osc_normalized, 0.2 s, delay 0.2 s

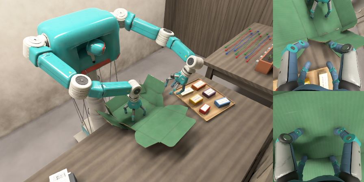R 422 37 795, 0 0 -100, 79 61 0, 99, tips 0 -56 123, 56 0 123, 0 56 123, -56 0 123. L 525 248 930, -32 -36 -88, -80 -38 45, 68, tips 0 41 123, 41 0 123, 0 -40 123, -41 0 123. Base. Camera 992 -467 1676, -55 50 -67, 69 73 -2

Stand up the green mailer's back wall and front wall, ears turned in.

[0.000, 0.000, 0.000, 0.000, 0.000, 0.000, -0.57, 0.000, 0.000, 0.000, 0.000, 0.000, 0.000, 0.000, 0.000, 0.000, 0.000, 0.000, 0.000, -0.031, -0.037, -0.088, 0.000, 0.000, 0.000, 0.13, 0.000, -0.012, 0.000, -0.008, 0.000, 0.000, 0.000, 0.008, 0.000, 0.008, 0.000, 0.000, 0.000, 0.000, 0.000]
